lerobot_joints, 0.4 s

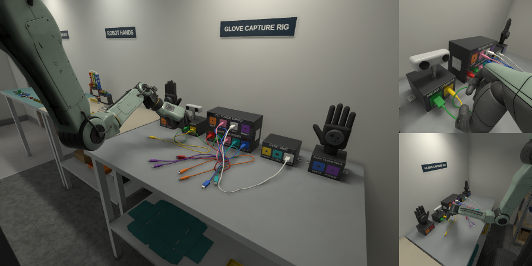R joints -21 9 95 -39 -78 95, 659 87 82, 43 14 -89, 40 -91 5, 13, tips 22 34 129, 23 80 130, 8 52 90, -13 48 80. Torso joints 684. Base. Camera -70 -559 467, 74 53 -40, 59 -81 1
{"j1.pos": -20.9, "j2.pos": 9.5, "j3.pos": 94.8, "j4.pos": -39.1, "j5.pos": -77.7, "j6.pos": 95.2, "grip.pos": 11, "thumb_x.pos": 21.9, "thumb_y.pos": 33.7, "thumb_z.pos": 128.8, "index_x.pos": 23.1, "index_y.pos": 79.5, "index_z.pos": 130.3, "middle_x.pos": 8.1, "middle_y.pos": 52.4, "middle_z.pos": 89.5, "ring_x.pos": -13.4, "ring_y.pos": 48.1, "ring_z.pos": 79.8, "t1.pos": 684.5, "forward.pos": 0.0, "left.pos": 0.0, "turn_left.pos": 0.0}

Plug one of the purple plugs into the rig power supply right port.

{"j1.pos": -10.9, "j2.pos": -0.6, "j3.pos": 108.7, "j4.pos": -19.2, "j5.pos": -65.9, "j6.pos": 63.0, "grip.pos": 12, "thumb_x.pos": 21.9, "thumb_y.pos": 33.6, "thumb_z.pos": 128.8, "index_x.pos": 23.0, "index_y.pos": 79.4, "index_z.pos": 130.3, "middle_x.pos": 8.1, "middle_y.pos": 52.5, "middle_z.pos": 89.7, "ring_x.pos": -13.4, "ring_y.pos": 48.1, "ring_z.pos": 79.9, "t1.pos": 684.5, "forward.pos": 0.0, "left.pos": 0.0, "turn_left.pos": 0.0}
